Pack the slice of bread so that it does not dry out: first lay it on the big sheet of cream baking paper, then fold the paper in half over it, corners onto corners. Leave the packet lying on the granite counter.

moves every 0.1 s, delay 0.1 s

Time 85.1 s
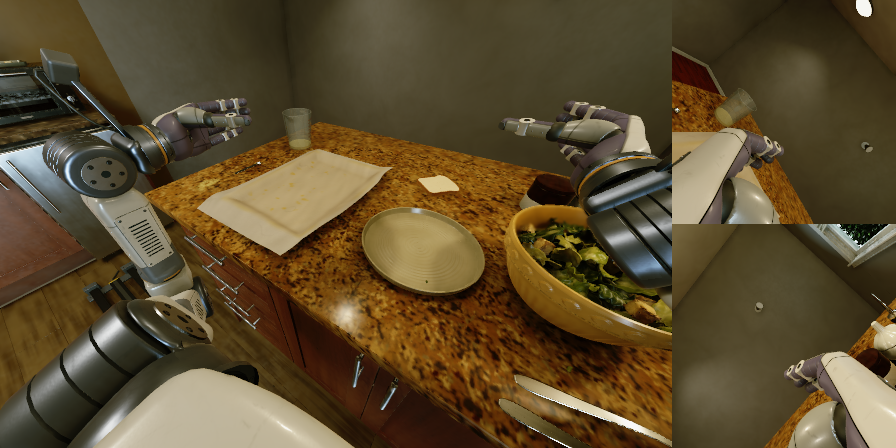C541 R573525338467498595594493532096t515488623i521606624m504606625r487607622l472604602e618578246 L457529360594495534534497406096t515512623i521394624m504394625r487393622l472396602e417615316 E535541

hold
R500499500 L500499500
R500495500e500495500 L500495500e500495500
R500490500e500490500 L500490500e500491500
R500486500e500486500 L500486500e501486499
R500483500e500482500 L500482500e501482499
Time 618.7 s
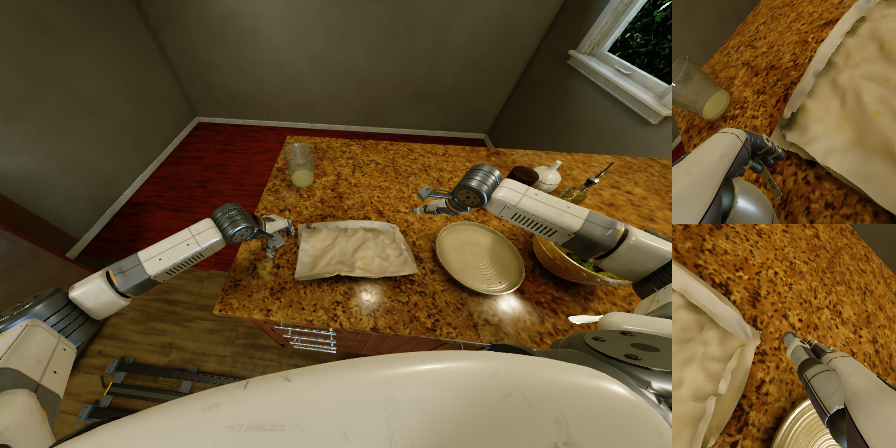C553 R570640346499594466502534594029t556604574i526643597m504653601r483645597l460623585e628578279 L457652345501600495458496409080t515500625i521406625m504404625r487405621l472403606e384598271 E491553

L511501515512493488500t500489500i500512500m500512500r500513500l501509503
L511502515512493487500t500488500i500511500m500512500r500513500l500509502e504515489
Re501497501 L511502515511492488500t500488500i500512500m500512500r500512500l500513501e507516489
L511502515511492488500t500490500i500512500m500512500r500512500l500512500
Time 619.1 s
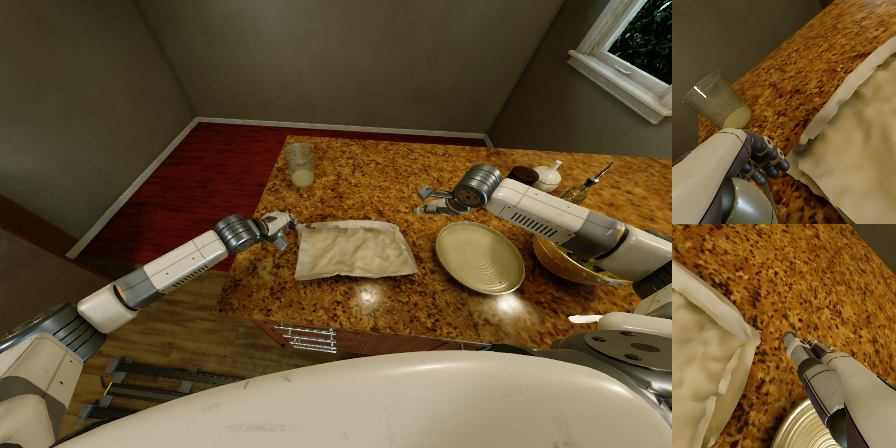C553 R570640346499594466502534594029t556604574i526643597m504653601r483645597l460623585e628578280 L463652352518598513469518407051t515485625i521420625m504419625r487421621l472416609e386605266 E491553

L511501515512493488500t500491500i500512500m500512500r500512500l500511500
L510502513511493489500t500491500i500512500m500512500r500512500l500511500
L508502511509494491500t500490500i500505500m500511500r500505500l500511500
L505501506t500496500i500506500m500505500r500505500l500505500
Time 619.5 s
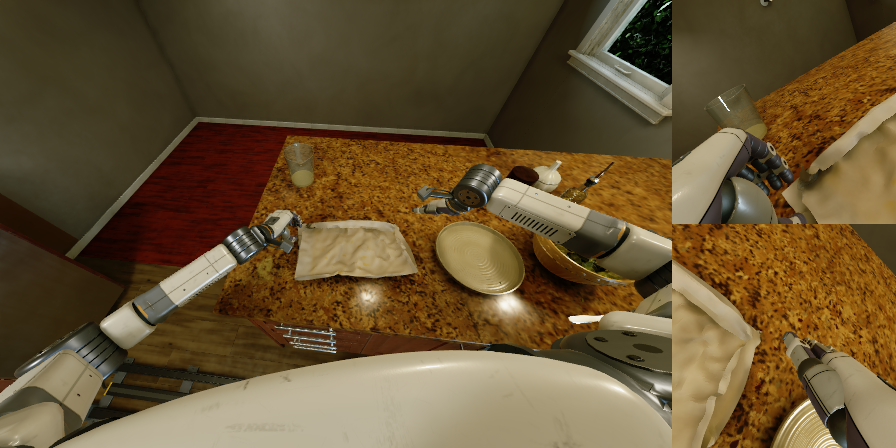C553 R570640346499594466502534594029t556604574i526643597m504653601r483645597l460623585e628578280 L467653359531590529483536408025t515474625i520434626m504434625r487435621l472431609e392614261 E491553

L501501502502499499500t500495500m500503500l500504500
Lt500496498i500504499m500501499r500502500
Lt501487496i500507498m500504499
Lt500499500i501500500m500501500
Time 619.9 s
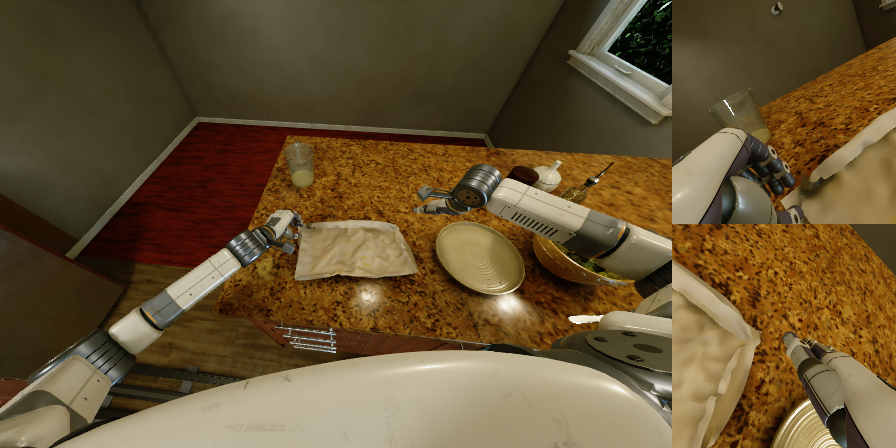C553 R570640346499594466502534594029t556604574i526643597m504653601r483645597l460623585e628578280 L468653359532590531484538409013t515466623i520439625m504438625r487437621l472435609e393615260 E491553

hold
L504502500500496501500i500497501
L510505501501491503500
L515507501501486504500
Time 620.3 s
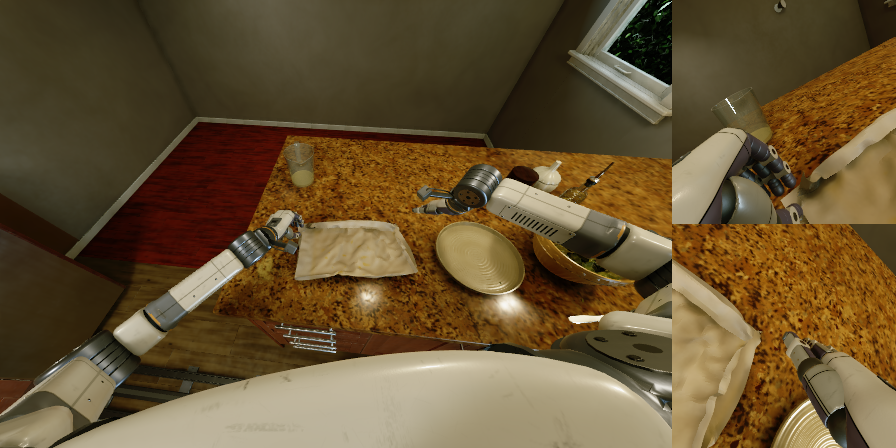C553 R570640346499594466502534594029t556604574i526643597m504653601r483645597l460623585e628578280 L469654359528590533489538408016t515468624i521438625m504438625r487437621l472435609e398619258 E491553

L516508501501484504500
L516509501502483505500
L515509502502483505500e545521495
L513510501501485504500e539515498
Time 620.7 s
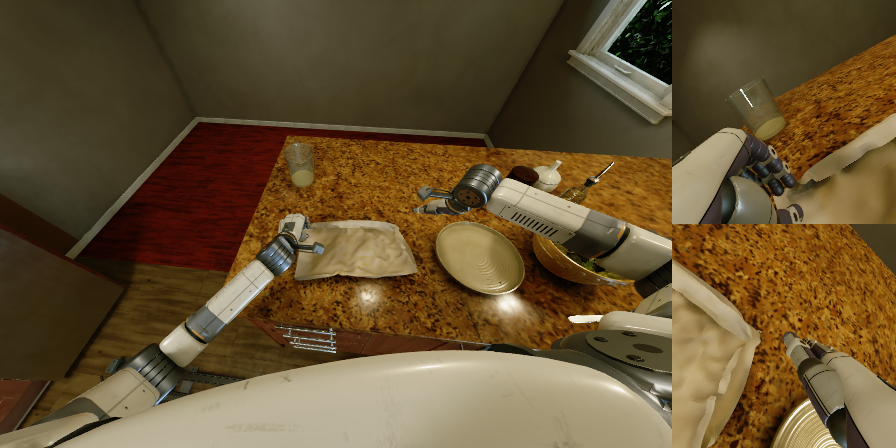C553 R570640346499594466502534594029t556604574i526643597m504653601r483645597l460623585e628578280 L475657360514591540508539408016t515469624i521438625m504438625r487437621l472435609e416630255 E491553

L510510501501489503500e529509498
L506511501501493502500
L503510500501496501500
L501511499501498501500
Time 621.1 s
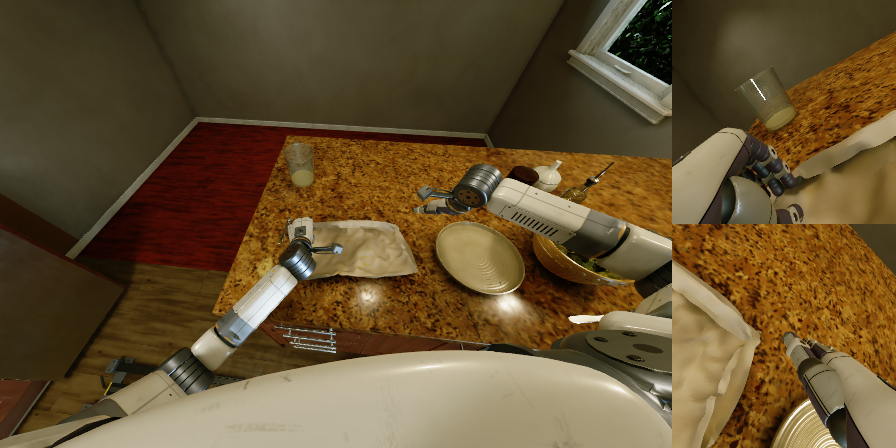C553 R570640346499594466502534594029t556604574i526643597m504653601r483645597l460623585e628578280 L478662361506590543518541411016t515469624i521438625m504438625r487437621l472435609e425632254 E491553

L500511499
L500511500
L500510500501500500500
L500508500
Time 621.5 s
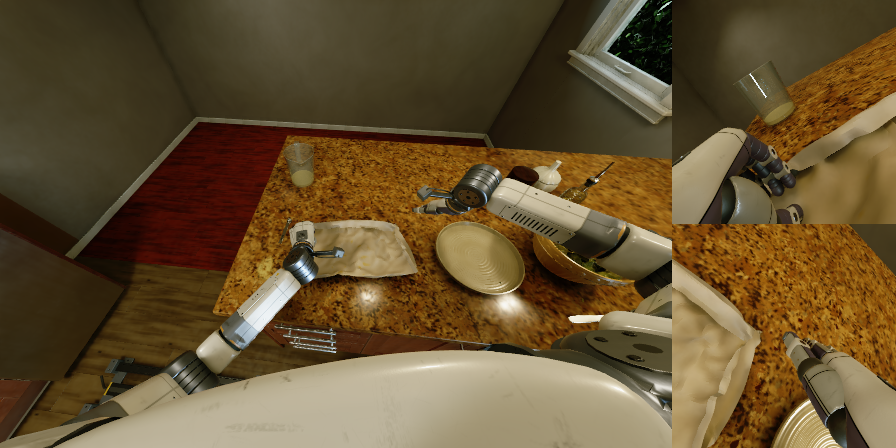C553 R570640346499594466502534594029t556604574i526643597m504653601r483645597l460623585e628578280 L478666361505590544518542411015t515468624i521438625m504438625r487437621l472435609e427633253 E491553

hold
hold
Lt499504501
hold
Lt499505501
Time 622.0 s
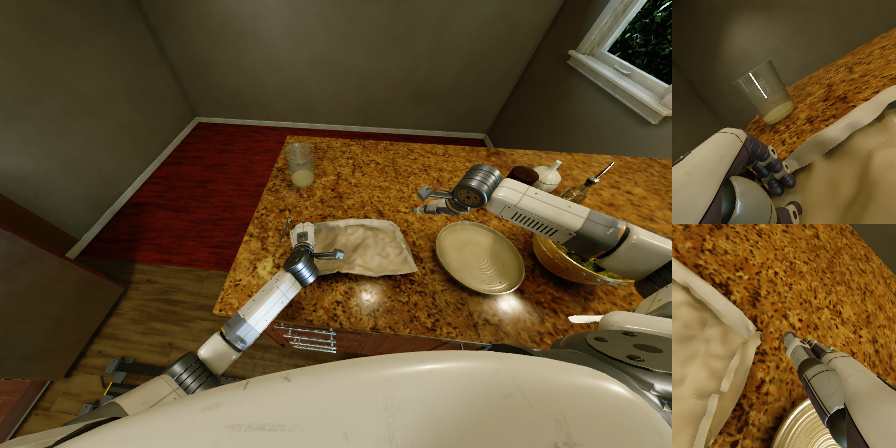C553 R570640346499594466502534594029t556604574i526643597m504653601r483645597l460623585e628578280 L478667361505590544518542411014t515467624i521438625m504438625r487437621l472435609e427633253 E491553

hold
Lt499506501
hold
L499503501498499500500t499520501i500488500m500488500r500489500l501489500
L499502502496499499500t500535499i500476500m500481500r500478500l498478500
L499502503495500499500t500545497i500473500m500475500r500473500l498475499
L498505504494500499500t500544496m500481500l500483498
L498508503493500499500t501539494l502493498
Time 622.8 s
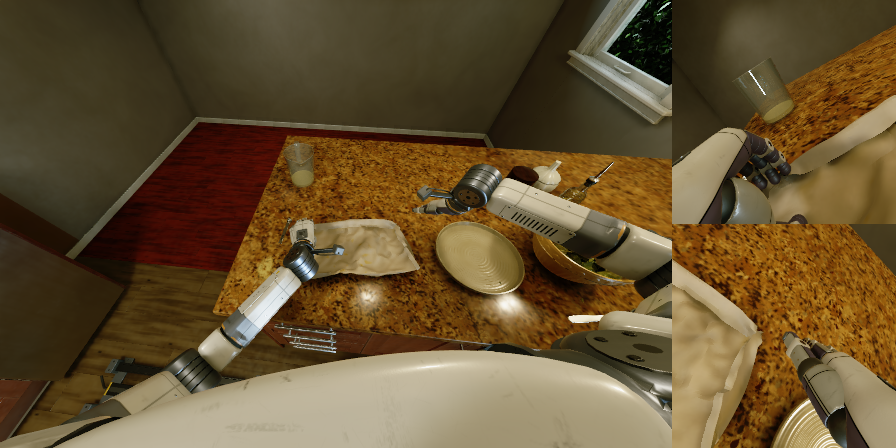C553 R570640347499594466502534594029t556604574i526643597m504653601r483645597l460623585e628578280 L478665362506591540519538410058t516487624i521413626m504416626r487413622l470411609e427632256 E491553

L498510502493500500500t501533493r500498500l502498499
L499512502494500500500t500526494
L499512502494500500500t499518495
L499511501495500500500t498511497
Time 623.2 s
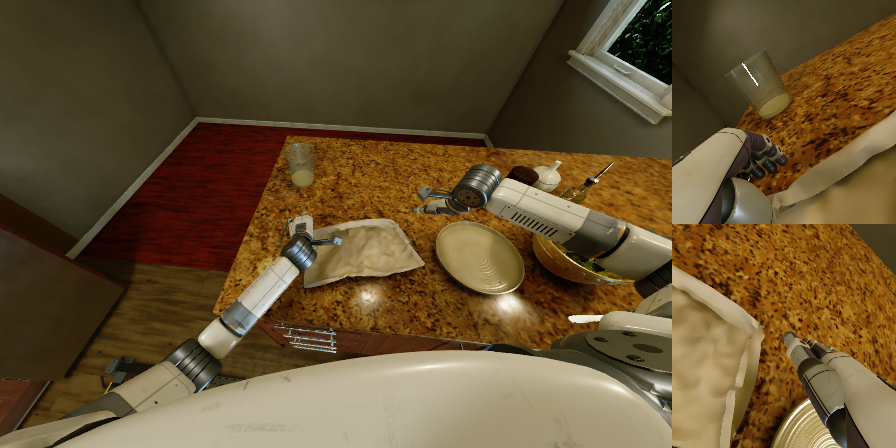C553 R570640346499594466502534594029t556604574i526643597m504653601r483645597l460623585e628578280 L478664364508594532520530407086t519510622i521409625m504409625r487408622l473409609e427631260 E491553

L498510502496500500500t498503498
L498509502497500500500t497497499
L498508503497500500500t497495500
L498506504497500500500t494496500
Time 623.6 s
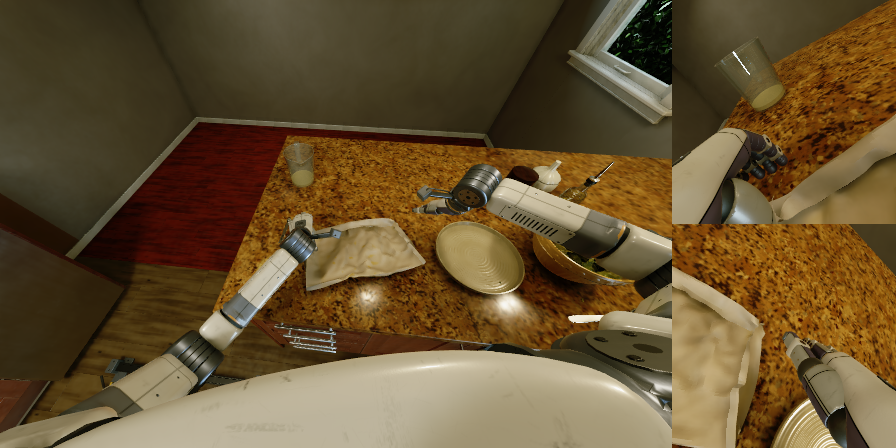C553 R570640346499594466502534594029t556604574i526643597m504653601r483645597l460623585e628578280 L477666365509597524520522405091t519514620i521409625m504409625r487408622l473409609e428630263 E491553

L497505505497500500500t495497501
L498505505497500500500t494496501
L498505505497500499500
L498504505496500499500t496494501e497496508
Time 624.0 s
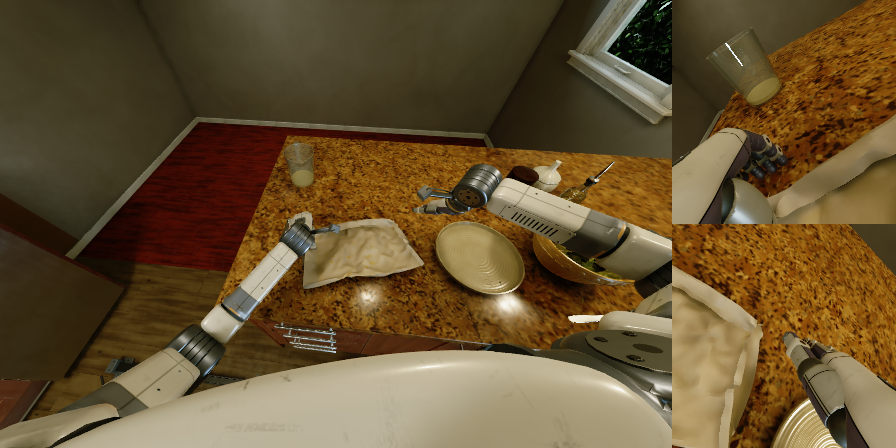C553 R570640346499594466502534594029t556604574i526643597m504653601r483645597l460623585e628578280 L477667366511598518521516403088t514512621i521409625m504409625r487408622l473409609e428628266 E491553

L497504505496500500500t497494500
L498504505496501500500t498495500
L499504505496501499500
L499503504496500499500t500497501
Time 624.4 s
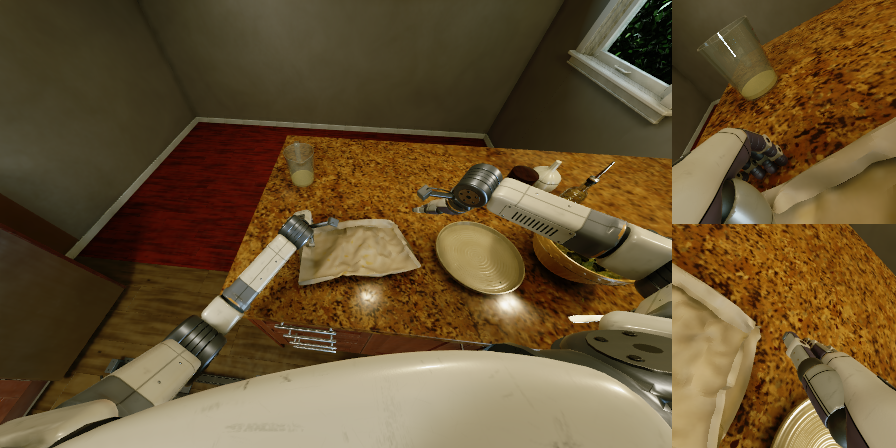C553 R570639346499594466502534594029t556604574i526643597m504653601r483645597l460623585e628578280 L477667368512599511520509402082t512506621i521409625m504409625r487408622l473409608e428626270 E491553

L499503502
L499502502498500500500t501497501
L499503502496500499500t502497501
L500503502496500499500
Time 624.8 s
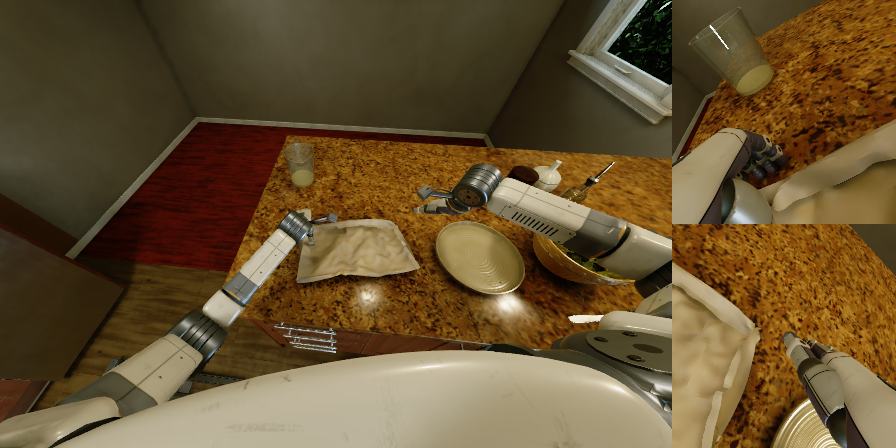C553 R570639346499594466502534594029t556604574i526643597m504653601r483645597l460623585e628578280 L476668369513599506521504402080t512504622i521409625m504409625r487408622l473409608e429625272 E491553

Lt502498501
Lt502496502
Lm500498501
Lt501497501
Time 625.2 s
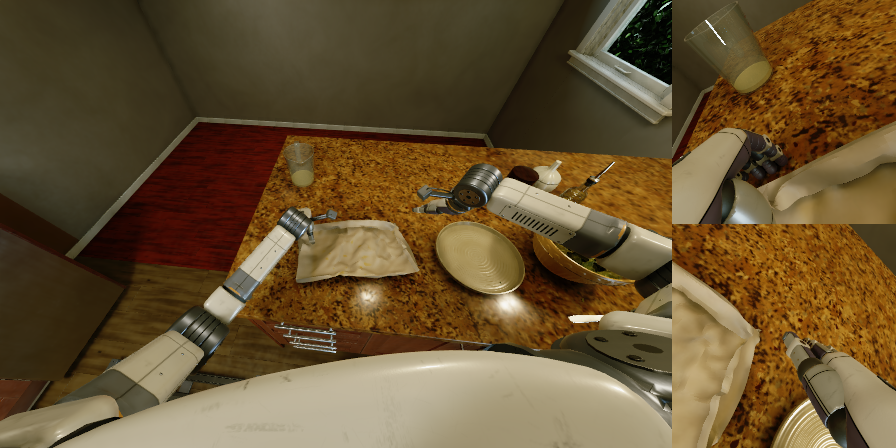C553 R570639346499594466502534594029t556604574i526643597m504653601r483645597l460623585e628578280 L476668369513599505521502402076t515500623i521409625m504410625r487408622l473408608e429625273 E491553

Lt500498501
Lt500498501m500498501
L500504500m500497501
hold
Lm501497501
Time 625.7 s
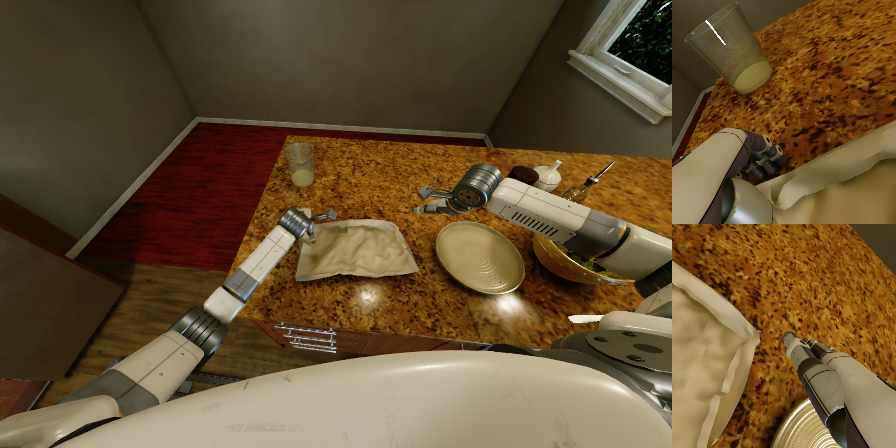C553 R570639347499594466502534594029t556604574i526643597m504653601r483645597l460623585e628578280 L476668369513599505521502402074t515498625i521409625m504409625r487408622l473408608e429625273 E491553

R493503499501500501500 L500498500t500499500
R482506496503501501500 L500488499500502499500
R473508493505501502500 L500479498501503498500t500499499m500499500
R468508490506501503500 L500474496502504498500t500500499m500501500
R467508489506501503500 L501478488502507496500t500501500
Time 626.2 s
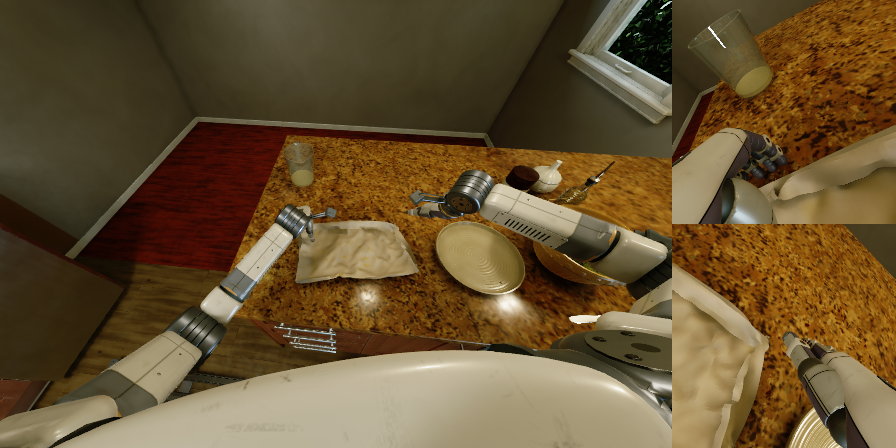C553 R562642344497596471502529596029t556604574i526643597m504653601r483645597l460623585e626582280 L476662368515599505518502402074t515497624i521409625m504407626r487408622l473408608e427624272 E491553

R468509490506501502500 L502487480502512493500m500502499
R470509491506501502500 L503496474501515491500
R471509492505501503500 L502500472501515490500e471501479
R474510492505501503500 L502503472500515490500
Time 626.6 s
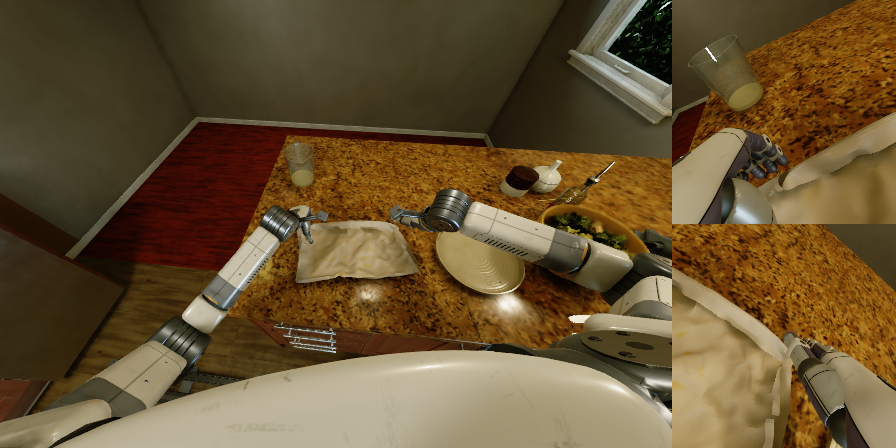C553 R549646341493598479503521598029t556604574i526643597m504653601r483645597l460623585e622590282 L478657359525597504501504400074t515498625i521409625m504409625r487408622l473408608e416626265 E491553

R475509493505501503500 L503506473500515490500
R476510493505501503500 L502511479500511492500
R476510493505501503500 L501516488501506496500
R476511493505500502500 L500519495
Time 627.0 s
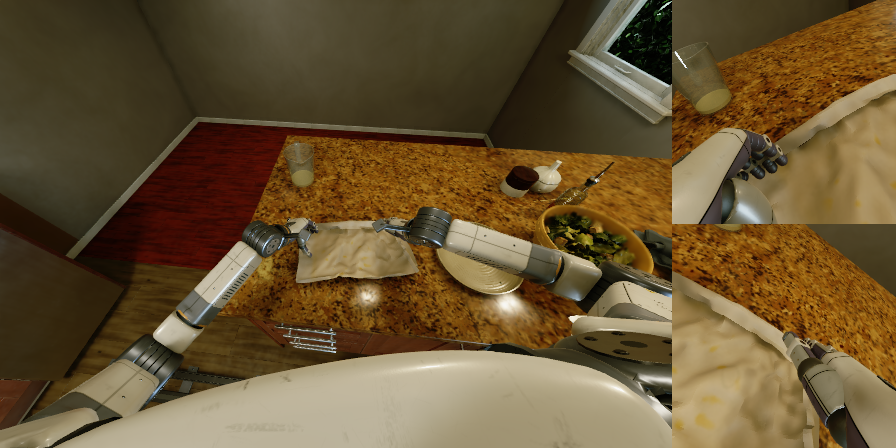C553 R538650338488598487503514599029t556604574i526643597m504653601r483645597l460623585e617597282 L479660349537593499483505402074t515498625i521409625m504409625r487408622l473408608e409626258 E491553

R476510494505500502500e487516501 L500517499
R476511493505501503500 L500515500
R476510493505501503500 L500513500
R477510493505501503500 L500509499
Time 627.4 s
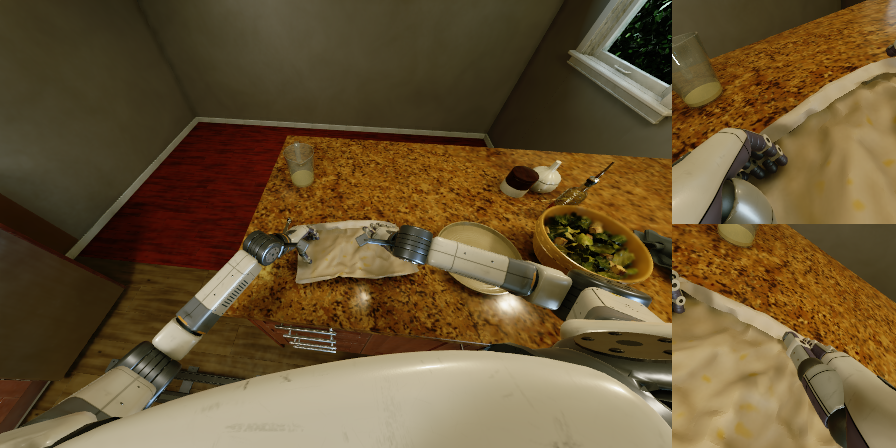C553 R527654335484599494504507600029t556604574i526643597m504653601r483645597l460623585e611605282 L479667348538593499483506402074t515498625i521409625m504409625r488408622l473408608e410627256 E491553

R478510493505501502500 L500507499499500500500
R484508496503500502500
R492503500501500501500 Lt499500499
R499501501
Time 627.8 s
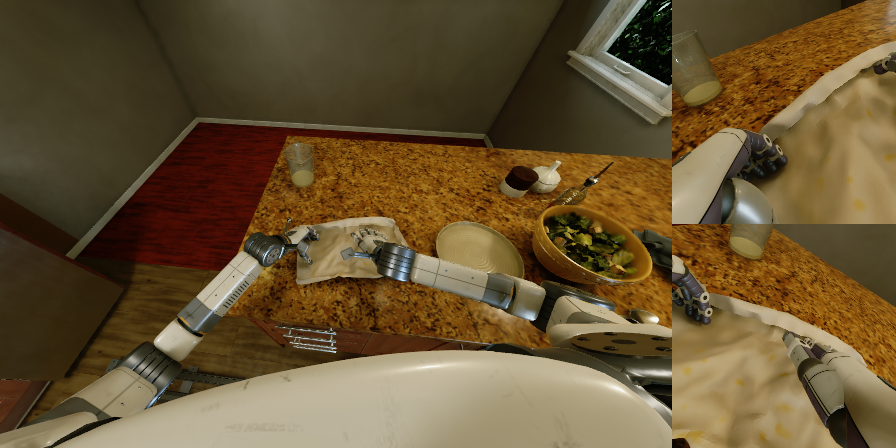C553 R519658333482598500505501600029t556604574i526643597m504653601r483645597l460623585e606611281 L479667349538593500483507402074t516498625i521409625m505409625r488408621l473408608e410627257 E491553

Lt498499500m499499501
Lt498499500
Lr498500501
Lt498499500
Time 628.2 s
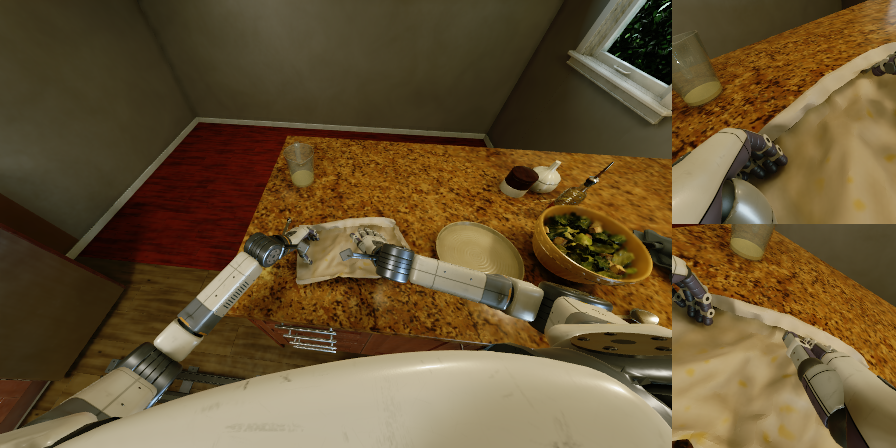C553 R519658333482598500505501600029t556604574i526643597m504653601r483645597l460623585e606611281 L479667349538593500483507402075t516498624i521409625m504409626r488408621l473408608e410627257 E491553

R500500502
Lt498499500
L500506500
R500501502 Lt498499500m500500499
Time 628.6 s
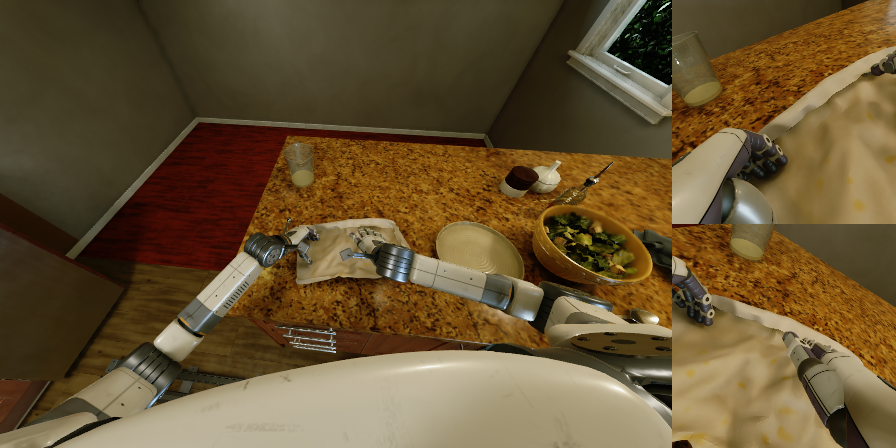C553 R519658334482598500505501600029t556604574i526643597m504653601r483645597l460623585e606611281 L479667349538593500483507402075t515498624i521409625m504409625r488408622l473408608e410627257 E491553

hold
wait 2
Lt497498501
hold
hold
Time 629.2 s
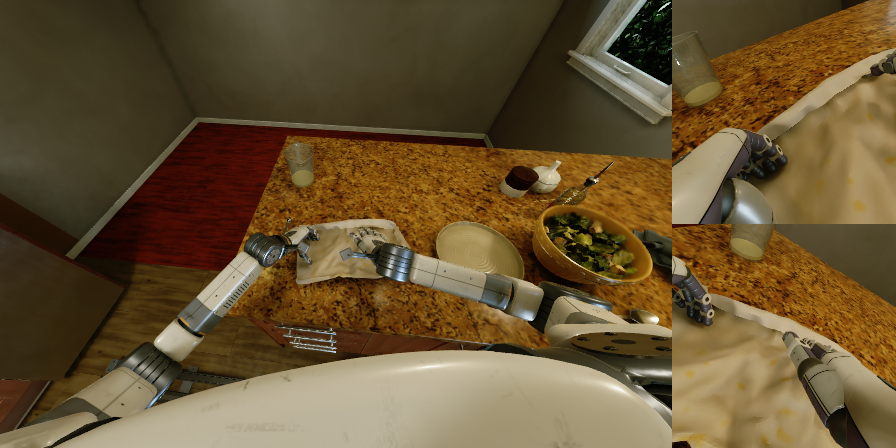C553 R519658334482598500505501600029t556604574i526643597m504653601r483645597l460623585e606611281 L479667349538593500483507402075t515498625i521409625m504409625r487408622l473408608e410627257 E491553

hold
Lt499498500i500502500m500501500r500506500l500504501
Lt500491500i500505500m500503500
R502505501 Lt501484500i500509500m500505500
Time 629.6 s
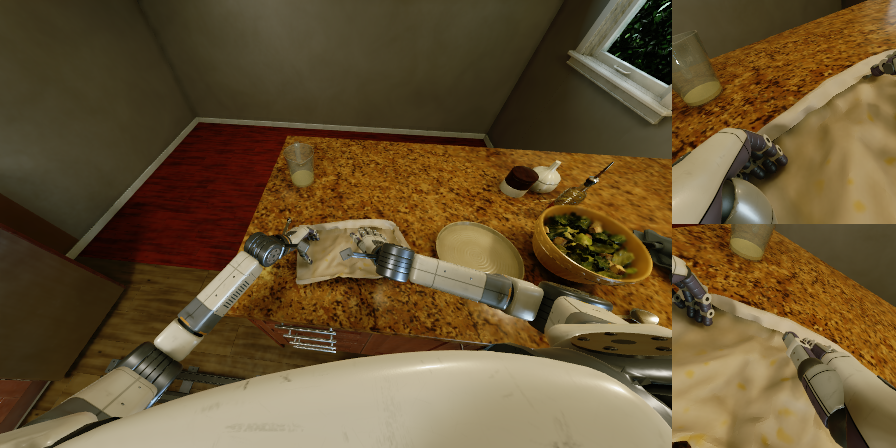C553 R519658334482598500505501600029t556604574i526643597m504653601r483645597l460623585e606611281 L479667349538593500483507402073t515498625i521411625m504410625r488409621l473414610e410627257 E491553

R505511500501500500500 Lt500483500m500505500l499499499
R507515500502500500500 Lt500489499i500505500m500505500r500508500l499500499
R507515500502500500500 Li500504500m500506500r499512500l499503499
R506515501502500500500 Lt499498499i500504500m500506500r499514500l499505498
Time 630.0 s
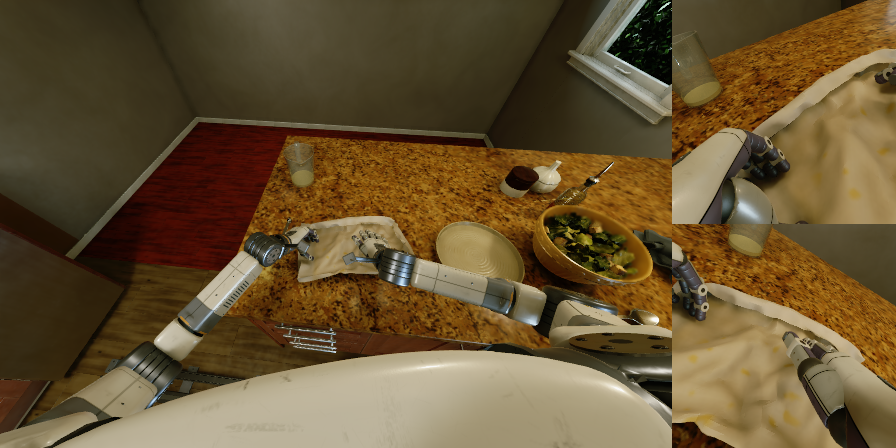C553 R521663333482598502505499600029t556604574i526643597m504653601r483645597l460623585e608611278 L479667349538593500482507402051t516484624i521419625m504416625r488410621l473418611e410627257 E491553

R506514502 Li500504500m500506500r499515501l499506498
R504511504501500500500e502498500 Lt499500500r499514501l499504499
R503508507501500500500 Li500502500m500503500r500513500l500503500
R502506509m500500501 Lm500503500r500512500l500503500
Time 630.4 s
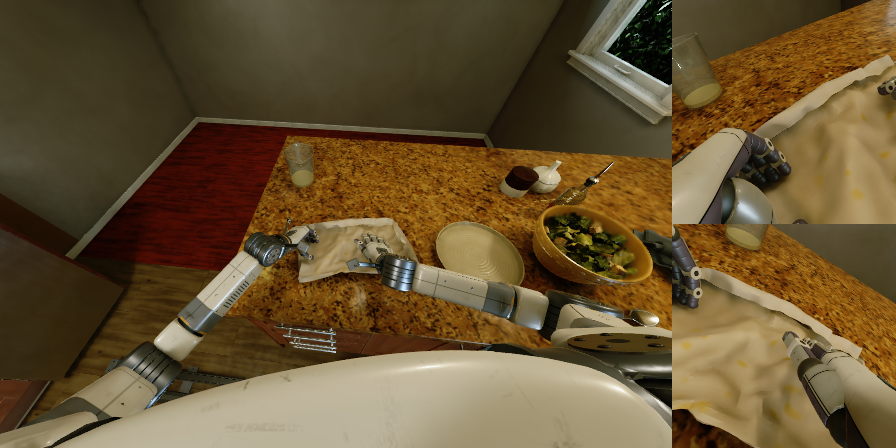C553 R523668335482598504504497600029t556604574i526643597m505654601r483645597l460623585e608610277 L479667349538593501482508402046t516483624i521423626m504422625r488418622l472424609e410627257 E491553

R502506508501500500500 Li500501500
R501504506m499499501 Li500501500r499510500l500502500
hold
Li500501500m500501500
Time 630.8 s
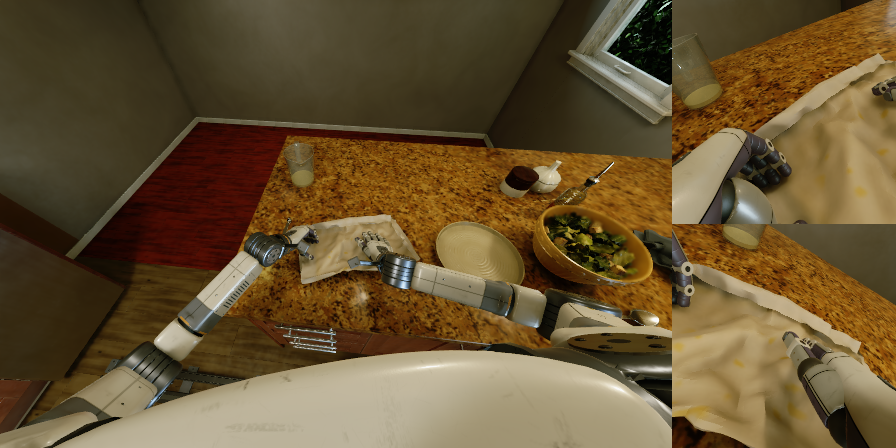C553 R524669337482598505504496600029t556604574i526643597m505653602r483645597l460623585e608611277 L479667349538593501482508402045t516484624i521424626m504424625r488420622l472427609e410627257 E491553

Lr499510499l500501500
hold
Lt499499500l500501500
hold
R499500500
Lt500499500i500501500
hold
Lm500501500l500501500
Lr500509500
L499506497t500501500i500499500m500499500r500508500l500499500
L499504497t499509502i500490502m500489502r499497501l500490500
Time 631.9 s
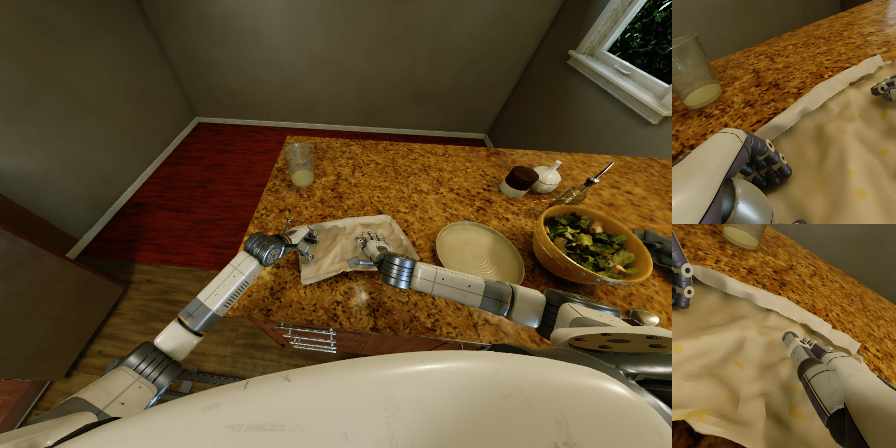C553 R524669337482598505504496600029t556604574i526643597m504653602r482645597l460623585e608611277 L479667349538593501482508402043t515483624i521425626m504426625r488422622l472428609e410627257 E491553

L500502497t499521501i500477501m500476502r499481501l499478498
L500499498t500525499i500475499m500475500r500479501l499473494
L500496499t500520496m500481498r499475498l500480494
L500494501t501512497i500492498r500482496l501490496
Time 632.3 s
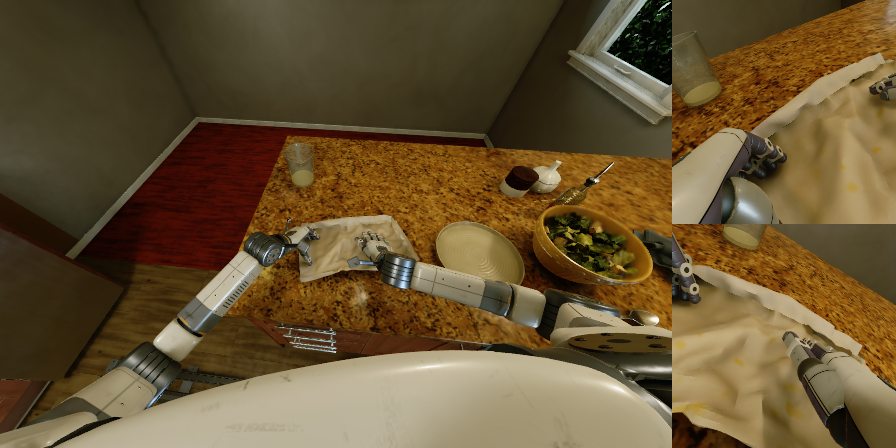C553 R524669337482598505504496600029t556604574i526643597m504653602r482645597l460623585e608611277 L479666348538593499483506402094t515508624i521399626m504399626r488401623l471400605e410627257 E491553

L500493501t500504499r500492498l501496498
L500493500t500499500r500499500
R500500499 L500493499r500503501
L500494499500499501500
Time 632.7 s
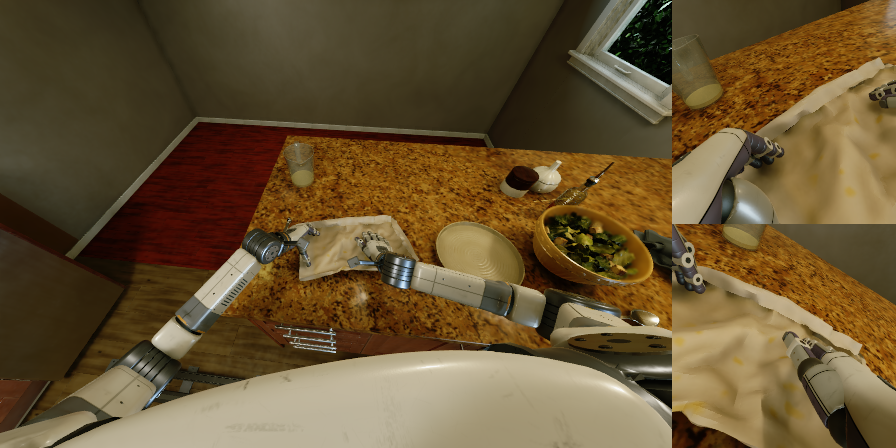C553 R524669337482598505504496600029t556604574i526643597m504653602r482645597l460623585e608611277 L479663348538593499483506402096t515511623i521396625m504395625r488394621l472398603e409626257 E491553

L501495500500498501500
L502497499500497502500
L502498498500496502500
L502498498500496503500
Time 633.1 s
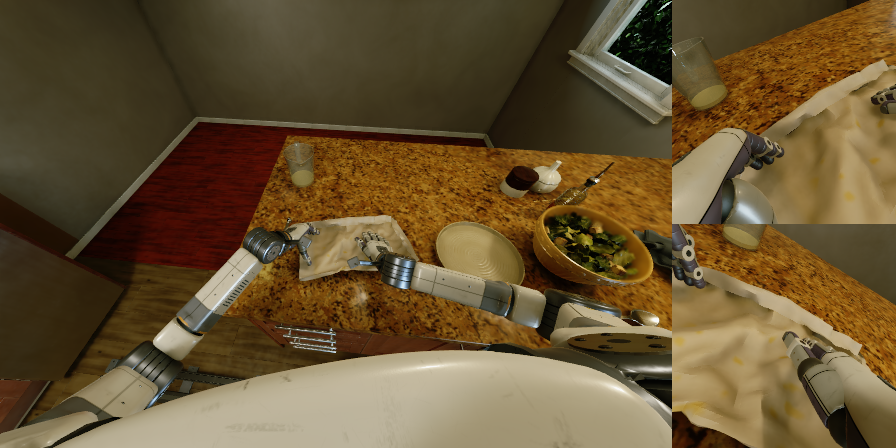C553 R524669337482598505504496600029t556604574i526643597m504653602r482645597l460623585e608611277 L480662348535594500487505401096t515510623i521396625m504395625r488395622l472398603e411627256 E491553

L502499498500496503500
L503499498500496503500
L503500498500496503500
L502500499501496503500
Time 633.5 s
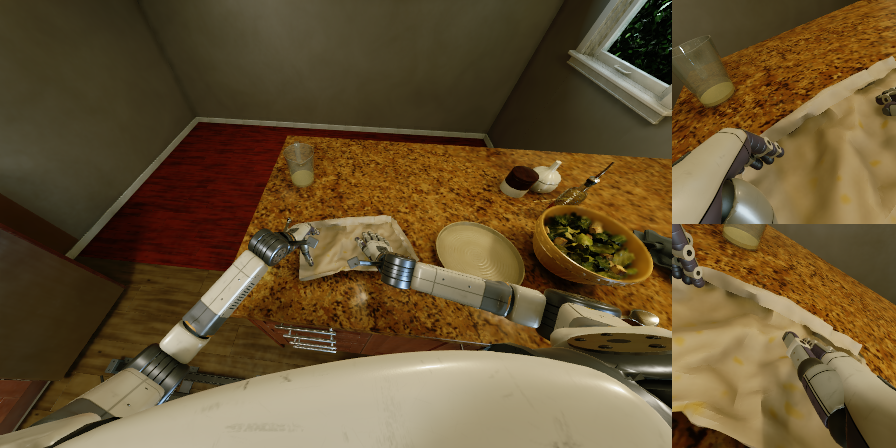C553 R524669337482598505504496600029t556604574i526643597m504653602r482645597l460623585e608611277 L481661347531595502492505400096t515510623i521396625m504395625r488395622l472398603e414629256 E491553

L501502499500497502500
L501508499500498501500
L500514498500499500500
L500515498500499500500
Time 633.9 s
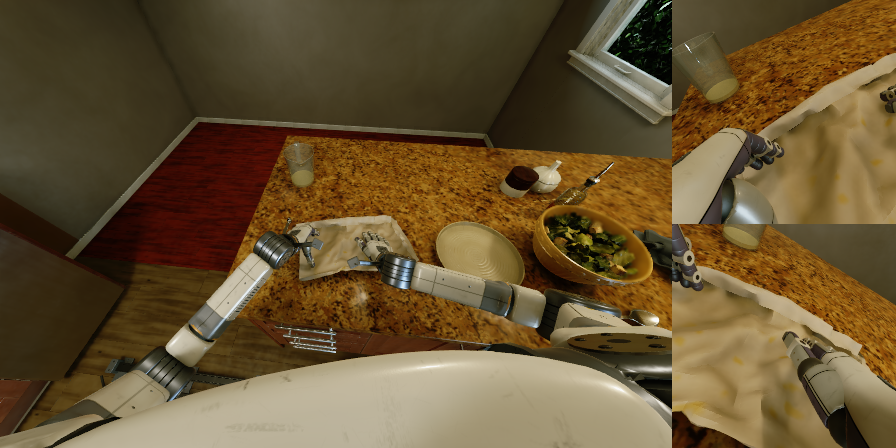C553 R524669337482598505504496600029t556604574i526643597m504653602r482645597l460623585e608611277 L481664347529595504496505400096t515510623i521396625m504395625r488395622l472398603e416630254 E491553

L500513499
L501510500
L500508500
hold
